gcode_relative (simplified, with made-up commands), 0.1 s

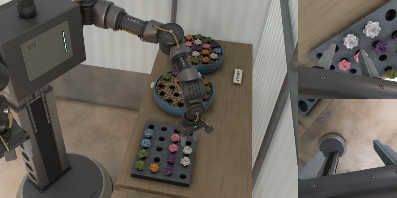R 482 -412 484, 0 0 -100, 0 -100 0, 110. L 633 257 105, 0 0 -100, -30 -96 0, 52. Base. Camera 1128 -640 1289, -45 57 -69, 77 64 2

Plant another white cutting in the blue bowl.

T2 G91 G1 X0.1 Y-1.0 Z-0.4
